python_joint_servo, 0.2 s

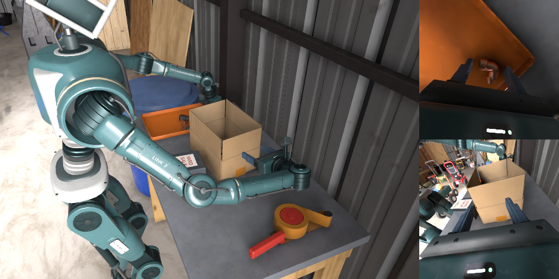R joints 42 32 -24 50 117 -101 85, 515 -216 971, -13 97 -19, 99 13 -1, 70. L joints 63 34 -81 50 74 -61 43, 604 331 806, 18 1 -98, 43 -90 7, 70. Torso joints 455. Base. Camera 41 -947 1609, 32 76 -56, 92 -39 -1
right.servo_j([0.741, 0.552, -0.421, 0.870, 2.042, -1.757, 1.486])
right.gripper.move(0.070)
left.servo_j([1.105, 0.599, -1.415, 0.867, 1.284, -1.068, 0.749])
left.gripper.move(0.070)
torso.move(0.455)
base.move(0.000, 0.000, 0.000)

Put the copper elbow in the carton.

left.gripper.move(0.030)
